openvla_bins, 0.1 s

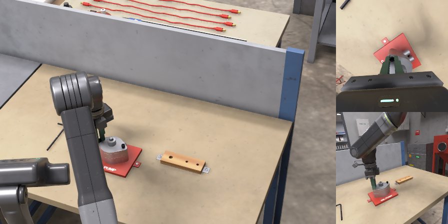R -238 91 1944, 4 74 67, 79 -43 43, 12. Base. Camera 1443, -5 -74 -67

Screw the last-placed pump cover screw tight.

129 128 128 130 158 155 0 128 128 128
